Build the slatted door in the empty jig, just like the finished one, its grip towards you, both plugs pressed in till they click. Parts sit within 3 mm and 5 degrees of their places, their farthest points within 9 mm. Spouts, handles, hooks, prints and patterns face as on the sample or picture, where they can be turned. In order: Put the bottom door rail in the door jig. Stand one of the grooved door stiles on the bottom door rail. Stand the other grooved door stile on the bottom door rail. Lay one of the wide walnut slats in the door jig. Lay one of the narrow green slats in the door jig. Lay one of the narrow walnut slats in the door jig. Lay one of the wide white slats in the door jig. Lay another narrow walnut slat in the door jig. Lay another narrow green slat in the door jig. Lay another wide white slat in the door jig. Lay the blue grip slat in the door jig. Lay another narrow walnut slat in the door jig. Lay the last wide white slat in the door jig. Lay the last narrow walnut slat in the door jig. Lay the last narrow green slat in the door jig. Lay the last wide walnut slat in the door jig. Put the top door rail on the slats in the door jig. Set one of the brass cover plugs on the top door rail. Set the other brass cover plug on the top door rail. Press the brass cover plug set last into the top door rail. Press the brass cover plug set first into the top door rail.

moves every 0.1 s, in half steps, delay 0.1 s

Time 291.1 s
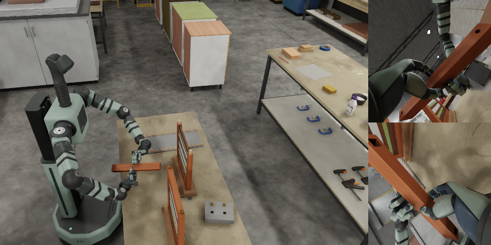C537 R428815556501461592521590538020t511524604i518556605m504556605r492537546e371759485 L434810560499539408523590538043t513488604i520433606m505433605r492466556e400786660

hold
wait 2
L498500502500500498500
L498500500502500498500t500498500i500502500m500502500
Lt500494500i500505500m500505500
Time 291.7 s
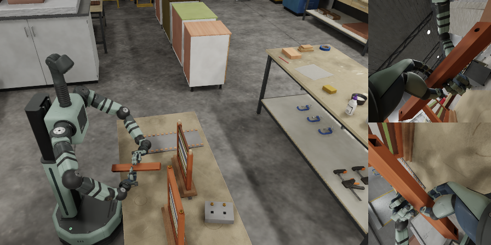C537 R428815556501461592521590538020t511524604i518556605m504556605r492537546e371759485 L434810560499539408523590538043t513488604i520433606m505433605r492466556e400787659

Lm500505500
Lt500495500i500505500m500505500
Lt500496500i500506500m500505500
Lt500496500i500506500m500505500
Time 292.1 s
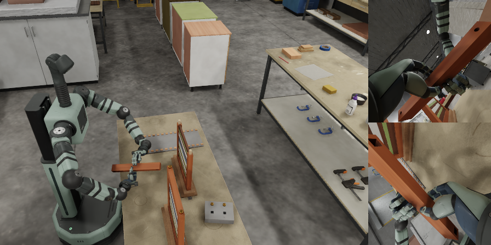C537 R428815556501461592521590538020t511524604i518556605m504556605r492537546e371759485 L434810560499540408523589539032t513483605i520438606m505438605r492466556e400786659

Lt500496500i500506500m500505500
Lt500496500i500506500m500505500
Lt499500500i500506500m500505500
Lt500499500i500502500m500501500
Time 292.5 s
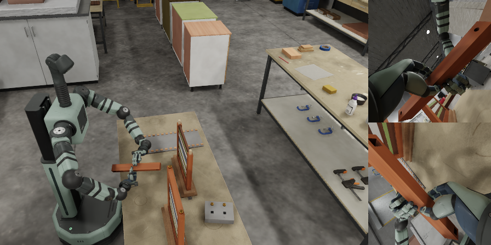C537 R428815556501461592521590538020t511524604i518556605m504556605r492537546e371759485 L434810560499540408523589539023t513480605i520444606m505444606r492466556e400786659

Lt501488497i499506498m500504498r500500499
Lt502476493i499510496m500509496r500500497
Lt503470488i498514494m499513494
Lt503472489
